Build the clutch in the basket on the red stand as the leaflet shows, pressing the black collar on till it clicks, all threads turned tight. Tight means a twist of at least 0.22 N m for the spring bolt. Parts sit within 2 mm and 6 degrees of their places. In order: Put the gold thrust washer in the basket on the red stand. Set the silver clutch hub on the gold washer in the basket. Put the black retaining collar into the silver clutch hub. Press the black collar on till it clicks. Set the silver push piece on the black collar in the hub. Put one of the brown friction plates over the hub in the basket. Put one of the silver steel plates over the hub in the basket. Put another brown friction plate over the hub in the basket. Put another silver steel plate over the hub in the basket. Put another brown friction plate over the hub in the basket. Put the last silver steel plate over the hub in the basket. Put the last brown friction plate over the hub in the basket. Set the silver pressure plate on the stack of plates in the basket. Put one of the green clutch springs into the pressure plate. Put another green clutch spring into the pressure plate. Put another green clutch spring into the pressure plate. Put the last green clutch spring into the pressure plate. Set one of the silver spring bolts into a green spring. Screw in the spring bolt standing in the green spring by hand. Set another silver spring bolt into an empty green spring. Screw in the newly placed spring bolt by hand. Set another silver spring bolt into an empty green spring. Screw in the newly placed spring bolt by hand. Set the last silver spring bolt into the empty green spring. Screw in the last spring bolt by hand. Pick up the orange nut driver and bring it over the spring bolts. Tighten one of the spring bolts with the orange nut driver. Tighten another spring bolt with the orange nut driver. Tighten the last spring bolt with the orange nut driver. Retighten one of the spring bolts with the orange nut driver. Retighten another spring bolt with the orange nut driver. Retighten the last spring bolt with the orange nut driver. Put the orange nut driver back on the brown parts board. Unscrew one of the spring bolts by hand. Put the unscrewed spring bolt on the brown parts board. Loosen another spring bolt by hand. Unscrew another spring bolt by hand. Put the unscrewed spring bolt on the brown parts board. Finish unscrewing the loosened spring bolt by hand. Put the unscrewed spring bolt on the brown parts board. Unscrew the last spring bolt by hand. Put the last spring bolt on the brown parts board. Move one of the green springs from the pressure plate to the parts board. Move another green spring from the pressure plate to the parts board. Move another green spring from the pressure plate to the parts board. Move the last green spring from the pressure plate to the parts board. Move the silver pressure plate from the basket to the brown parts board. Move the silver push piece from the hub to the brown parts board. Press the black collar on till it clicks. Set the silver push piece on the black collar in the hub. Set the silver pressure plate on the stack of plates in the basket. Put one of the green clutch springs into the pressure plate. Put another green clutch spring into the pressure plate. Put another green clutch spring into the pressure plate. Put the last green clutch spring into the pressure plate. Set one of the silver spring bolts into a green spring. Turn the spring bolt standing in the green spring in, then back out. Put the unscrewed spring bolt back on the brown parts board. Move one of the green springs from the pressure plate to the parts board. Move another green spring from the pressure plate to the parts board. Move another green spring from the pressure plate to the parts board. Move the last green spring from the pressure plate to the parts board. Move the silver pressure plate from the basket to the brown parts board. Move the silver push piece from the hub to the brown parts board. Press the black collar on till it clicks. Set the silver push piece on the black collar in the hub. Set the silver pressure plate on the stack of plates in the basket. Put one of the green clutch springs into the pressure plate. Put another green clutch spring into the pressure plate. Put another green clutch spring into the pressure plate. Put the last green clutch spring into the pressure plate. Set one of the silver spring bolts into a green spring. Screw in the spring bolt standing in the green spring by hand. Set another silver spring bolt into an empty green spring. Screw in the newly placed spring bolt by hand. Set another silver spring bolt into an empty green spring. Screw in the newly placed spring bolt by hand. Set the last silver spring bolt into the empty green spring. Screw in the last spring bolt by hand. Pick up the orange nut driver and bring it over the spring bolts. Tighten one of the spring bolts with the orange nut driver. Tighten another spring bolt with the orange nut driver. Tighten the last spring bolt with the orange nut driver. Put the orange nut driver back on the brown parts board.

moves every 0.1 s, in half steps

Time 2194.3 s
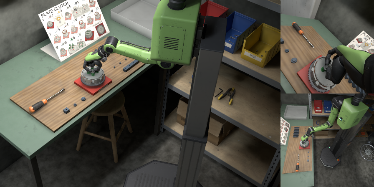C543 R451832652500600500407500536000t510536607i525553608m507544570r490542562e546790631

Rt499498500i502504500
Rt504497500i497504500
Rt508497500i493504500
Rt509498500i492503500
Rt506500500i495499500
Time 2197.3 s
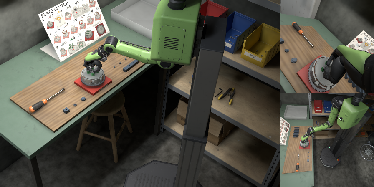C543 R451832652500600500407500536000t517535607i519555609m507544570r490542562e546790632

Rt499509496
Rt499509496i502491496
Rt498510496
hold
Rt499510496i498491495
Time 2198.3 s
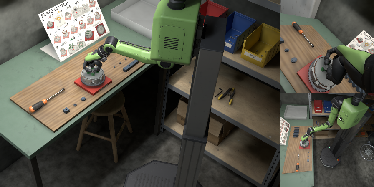C543 R451832652501600500407501536000t509535607i527555608m507544570r490542562e546790632

Rt505497500i496504500
Rt508498500i492504500
Rt508498500i492503500
Rt505501499i495499499
Rt502505498i499493498
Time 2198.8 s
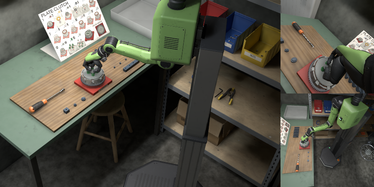C543 R451832652501600500407501536004t518533606i518559608m507544570r490542562e546790632

Rt501508497i501490497
Rt499508498i502490497
hold
Rt499508497
Rt499509496
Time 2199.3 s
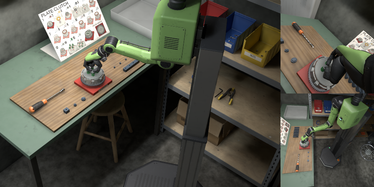C543 R451832652500600500407500536000t517534607i520555609m507544570r490542562e546790632

Rt498509496
Rt498510496i501491496
Ri502491496
Rt500510496
hold
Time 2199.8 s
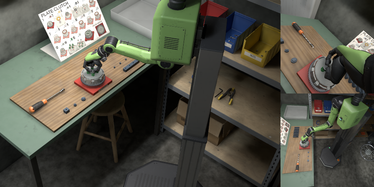C543 R451832652500600500407500536000t513536607i524553609m507544570r490542562e546790632

Rt502508497
Rt500505498i499496497
Rt496500499i502501499
Rt495499499i503503500
Rt498498499i502504500
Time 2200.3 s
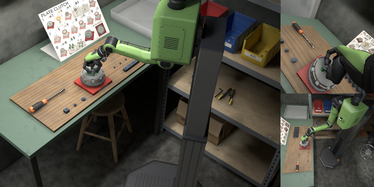C543 R451832652501600500407501536000t509536607i526554608m507544570r490542562e546790632

Rt503497500i498505501
Rt507497500i494504500
Rt508497500i492503500
Rt499500500i501500500
Rt501499500i499502500m500500503r500499502
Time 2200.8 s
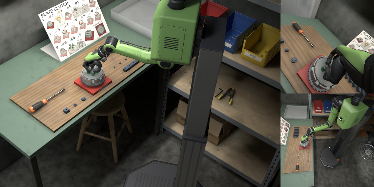C543 R451832652501600500407501536004t516533606i521559608m507544570r490542562e546790632

Rt502499500i498503499m499499504r500498504
Rt504501500i496502499
Ri498499500
Ri498498500
Ri499499500
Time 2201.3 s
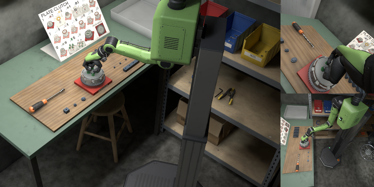C543 R451832652501600500407501536003t518533606i519560608m506543574r490540566e546790632

hold
hold
hold
R500498500500502502500
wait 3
Rt500504500i501495500
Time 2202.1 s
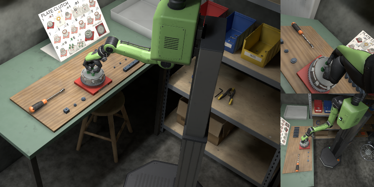C543 R451832652500600500407500537003t518534606i518560608m506543574r490540566e547790632

hold
Rt500499500i500495500
Ri500495500
Rt500500499i500498499
Rt500504498i500497498m500501498r500500498
